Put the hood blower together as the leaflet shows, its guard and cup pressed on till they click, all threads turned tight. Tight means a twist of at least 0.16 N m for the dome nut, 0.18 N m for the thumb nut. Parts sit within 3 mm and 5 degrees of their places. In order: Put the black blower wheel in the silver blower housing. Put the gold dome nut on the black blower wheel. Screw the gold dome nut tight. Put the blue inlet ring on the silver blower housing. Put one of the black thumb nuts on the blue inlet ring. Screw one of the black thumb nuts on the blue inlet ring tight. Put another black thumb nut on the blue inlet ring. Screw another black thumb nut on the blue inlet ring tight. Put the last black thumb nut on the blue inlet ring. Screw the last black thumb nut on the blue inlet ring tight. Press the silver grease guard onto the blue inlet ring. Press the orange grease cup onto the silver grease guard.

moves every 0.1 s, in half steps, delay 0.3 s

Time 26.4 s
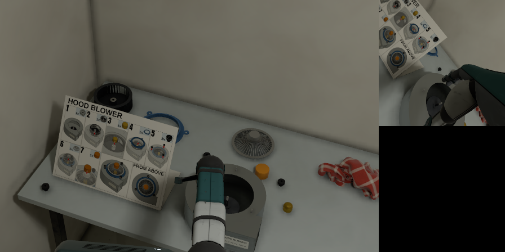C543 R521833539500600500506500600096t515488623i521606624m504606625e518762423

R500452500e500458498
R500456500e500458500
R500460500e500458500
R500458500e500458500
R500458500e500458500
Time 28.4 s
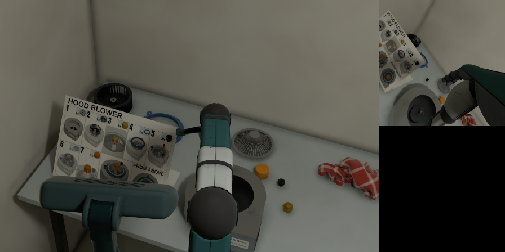C543 R522787539500600500506500600096t515488623i521606624m504606625e518717423

R500462500e500460500
R500458500e500460500
R500460500e500460500
R500462500e500460500
R500460500e500460500
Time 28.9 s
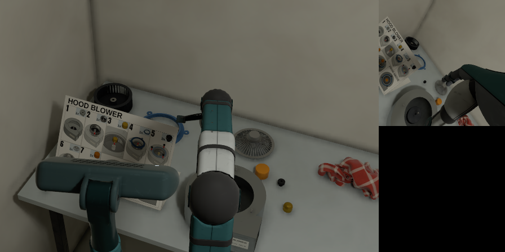C543 R522776539500600500506500600096t515488623i521606624m504606625e518706423

R500458500e500460500
R500460500e500460500
R500464500e500460500
R500470500e500460502
R500476500e500466502
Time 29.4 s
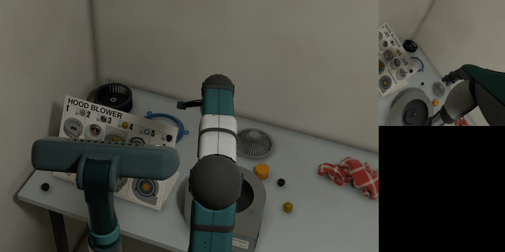C543 R521765539500600500506500600096t515488623i521606624m504606625e518695423

R500484500e500478502
R500492500
hold
hold
hold
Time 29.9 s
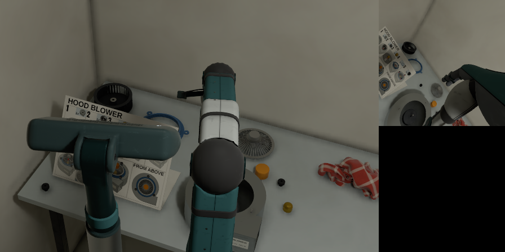C543 R521757539500600500506500600096t515488623i521606624m504606625e518685424

hold
Ri499500500m500491500
Ri497500500m500470494
Ri495500500m501447474
Ri495500500m502449453
Rm502469457
Rm501490474
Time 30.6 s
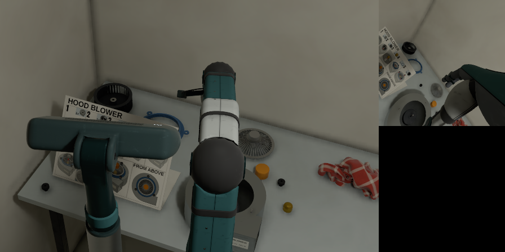C543 R521757539500600500506500600096t515488623i520606624m504595625e518685423

hold
hold
hold
R509488487500502500500t500510502i500484502
R516476473500504500500t500511502i500483502
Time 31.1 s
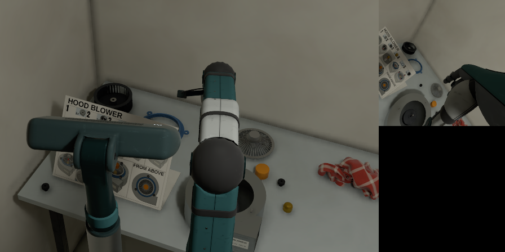C543 R521757539500600500506500600071t515488623i515605624m506544575e518685423

R525462458500506500500t500514501i500485501
R532454449500508500500t500510500i500490500
R532452449500510500500t500509500i500490500
R531456454498510500500t500510500i500489500
R525464462498508500500t500510500i500496500
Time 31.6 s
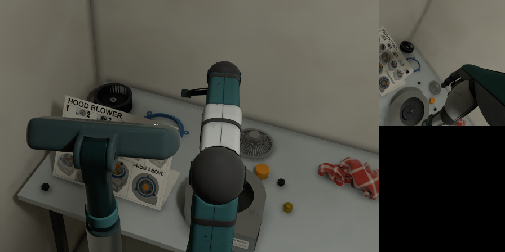C543 R525751532500600500510500600050t515501625i515588626m506544575e518685417

R520476474t500509500i500495500
R511488487t500498500i500498500
Rt500505499i501488498m500500498
R502500500500500500500t500503500i500499500m500500499
hold
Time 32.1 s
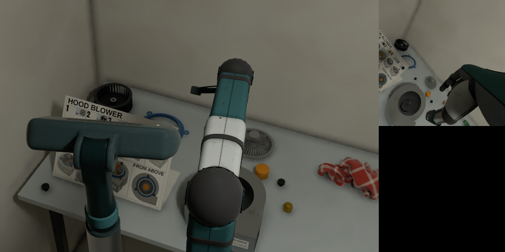C543 R532741522500600500516500599031t515514625i515577626m506544575e516685406

R502500500t500503500m500500501
B500500507
B500500518
B500500531
R498500500 B500500543
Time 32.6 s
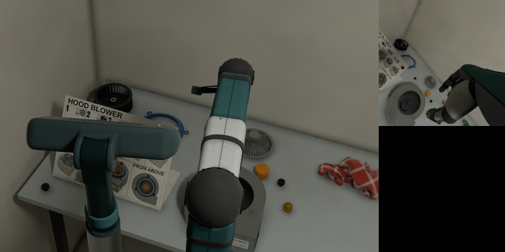C543 R532741522500600500516500599027t515518625i515575626m506544574e516685405

R498500500 B500500553
B500500561
B500500568
B500500573
R498500500 B500500575
